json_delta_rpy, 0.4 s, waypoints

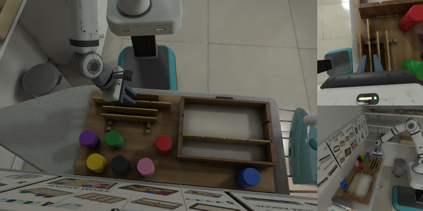R 563 7 959, 4 42 -91, 99 -11 0, 20. Base. Camera 892 113 1649, -39 -2 -92, 3 100 -3

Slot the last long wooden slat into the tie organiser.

{"arm": {"position": {"x": -0.3, "y": 0.4, "z": -35.2}, "rotation": {"roll": -0.1, "pitch": -0.1, "yaw": 0.0}}, "base": {"forward": 0.2, "left": 0.0, "turn_left": 0.0}}
